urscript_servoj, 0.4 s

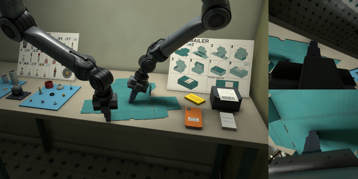R joints 16 35 -71 81 -32 -24 -79, 269 -110 15, 1 38 -93, -3 -92 -38, 0. L joints 26 13 -119 89 -9 -69 -54, 106 -3 31, 24 -4 -97, 3 100 -3, 0. Torso joints 728. Base. Camera -628 -66 543, 89 -6 -46, -8 -100 -2
servoj([0.2748, 0.6082, -1.2455, 1.4197, -0.5671, -0.4155, -1.3800]) # right
rq_move(255) # right
servoj([0.4580, 0.2305, -2.0821, 1.5505, -0.1587, -1.2094, -0.9423]) # left
rq_move(255) # left
set_torso([0.728])
set_base([0.000, 0.000, 0.0000])

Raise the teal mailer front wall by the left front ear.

servoj([0.2757, 0.5900, -1.2519, 1.3822, -0.5491, -0.4092, -1.3967]) # right
servoj([0.4970, 0.2586, -2.0947, 1.5961, -0.1485, -1.2092, -0.9395]) # left
set_torso([0.727])
